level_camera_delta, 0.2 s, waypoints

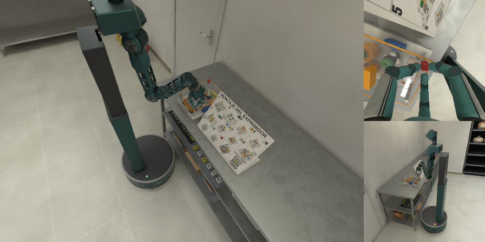R 118 857 808, 1 100 0, -92 1 -39, 20, tips 0 -18 152, 16 9 152, -15 9 152. Base. Camera 1005, 3 79 61, 100 -3 0

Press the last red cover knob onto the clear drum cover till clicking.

R500496500500500501493t500504500i496498500m504498500
